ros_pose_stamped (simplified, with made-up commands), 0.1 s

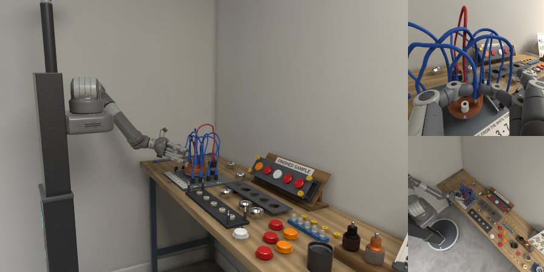R 558 -25 152, 81 -54 -22, -55 -83 1, 7, tips 0 -17 156, 30 95 176, 0 14 159, -30 100 174. Base. Camera -228 -1531 558, 51 84 -18, 86 -51 1
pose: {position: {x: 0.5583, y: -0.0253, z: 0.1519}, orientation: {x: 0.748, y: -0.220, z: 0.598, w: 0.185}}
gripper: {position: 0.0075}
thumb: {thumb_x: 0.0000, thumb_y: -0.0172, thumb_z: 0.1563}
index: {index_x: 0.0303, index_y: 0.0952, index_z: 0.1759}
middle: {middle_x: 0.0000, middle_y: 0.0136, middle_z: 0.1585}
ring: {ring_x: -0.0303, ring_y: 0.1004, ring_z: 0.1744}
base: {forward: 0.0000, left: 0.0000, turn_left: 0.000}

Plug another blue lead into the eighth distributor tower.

pose: {position: {x: 0.5767, y: -0.0423, z: 0.1289}, orientation: {x: 0.743, y: -0.224, z: 0.604, w: 0.180}}
gripper: {position: 0.0000}
thumb: {thumb_x: 0.0000, thumb_y: 0.0000, thumb_z: 0.1461}
index: {index_x: 0.0303, index_y: 0.0950, index_z: 0.1760}
middle: {middle_x: 0.0000, middle_y: -0.0137, middle_z: 0.1400}
ring: {ring_x: -0.0303, ring_y: 0.1001, ring_z: 0.1745}
